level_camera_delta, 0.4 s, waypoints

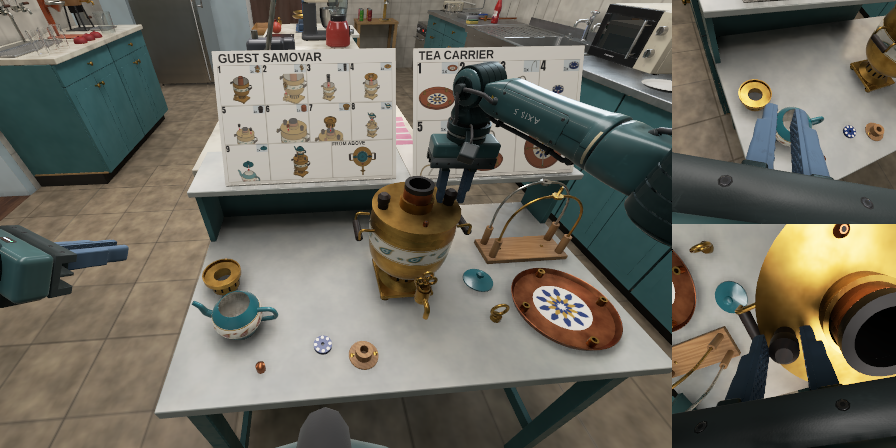R 228 355 509, 2 100 -1, -100 2 6, 30. L -306 300 299, 36 58 73, 90 0 -44, 14. Base. Camera 1348, 0 64 76, 100 0 0

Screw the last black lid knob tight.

R500500500500500500485 B500500500
